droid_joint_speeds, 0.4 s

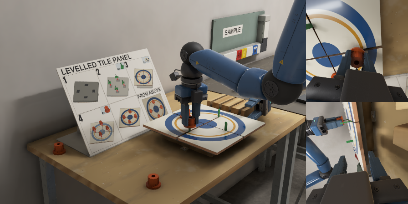R joints 18 7 56 72 -101 -31, 403 -103 70, -1 98 -18, 0 -18 -98, 52. L joints -9 8 93 0 -101 166, 480 154 95, 0 0 -100, 39 92 0, 28. Torso joints 835. Base. Camera -206 1079 579, 64 -69 -34, -74 -68 0

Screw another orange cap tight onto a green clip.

[0.00, 0.01, -0.01, 0.00, 0.00, 0.00, 0.44, 0.01, 0.02, -0.06, 0.00, 0.04, -1.36, 1.00, 0.000, 0.000, 0.000, 0.000]
